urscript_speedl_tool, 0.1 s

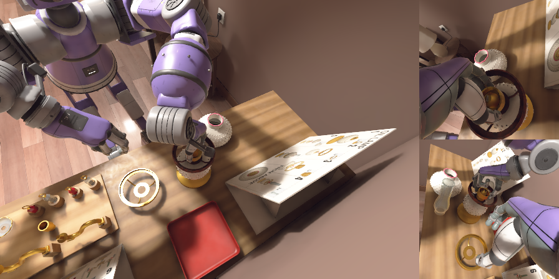R -225 440 238, 0 100 0, 99 0 -10, 60, tips 15 9 124, 24 84 125, 7 84 125, -10 40 66. L -12 509 268, -6 99 -16, -36 -17 -92, 43, tips 16 -17 124, 24 -75 125, 6 -75 125, -10 -43 56. Camera 672, 6 85 52, 100 -7 0

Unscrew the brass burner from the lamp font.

speedl(in_tool([0.000, 0.000, 0.000, 0.00, 0.00, 0.00]), a=5) # right
rq_move(95) # right
set_thumb([0.000, 0.000, 0.000]) # right
set_index([0.000, 0.000, 0.000]) # right
set_middle([0.000, 0.000, 0.000]) # right
set_ring([0.000, 0.000, 0.000]) # right
speedl(in_tool([0.000, 0.000, 0.000, -0.03, -0.14, 0.67]), a=5) # left
rq_move(136) # left
set_thumb([0.004, 0.010, 0.001]) # left
set_index([0.000, 0.000, 0.000]) # left
set_middle([0.000, -0.014, -0.003]) # left
set_ring([0.000, 0.000, 0.000]) # left
